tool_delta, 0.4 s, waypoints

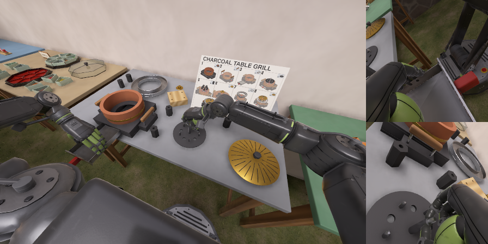R 36 467 384, -5 100 3, -78 -6 63, 3, tips 17 34 106, 18 57 108, 6 45 62, -10 43 56, -22 42 51. L -411 475 276, -1 99 -11, -93 3 38, 96, tips 15 21 120, 21 -113 121, 4 -110 124, -13 -110 121, -28 -100 104. Base. Head 23 48. Camera 515, 0 75 67, 100 0 0

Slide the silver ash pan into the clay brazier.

R500500500500500500497t500510495i502487492m500500500r500500499l500500500 L498501501500498502500t495458505i499535508m500513501r501517504l500500500 B500500500 E499500
